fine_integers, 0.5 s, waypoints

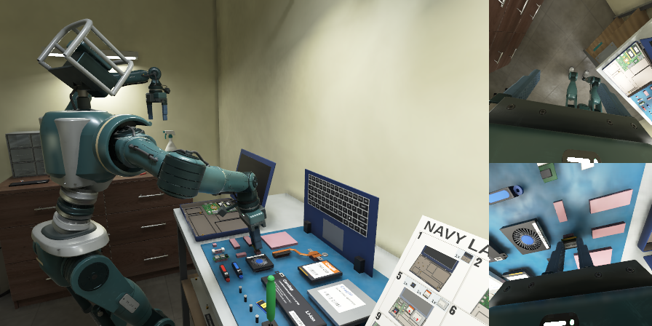R 299 -495 42, 15 -10 -98, 51 86 -1, 23. L 472 250 406, 0 0 -100, 0 -100 0, 110. Base. Camera -380 -999 490, 76 62 -21, 63 -78 -1
29930,-49455,4243,7837,28599,-864,2349,47168,24950,40630,31414,23,2,11000,0,0,0

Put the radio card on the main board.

41029,-34428,5361,7744,28610,-731,950,47171,24960,40624,31413,22,2,11000,-3,-1,1
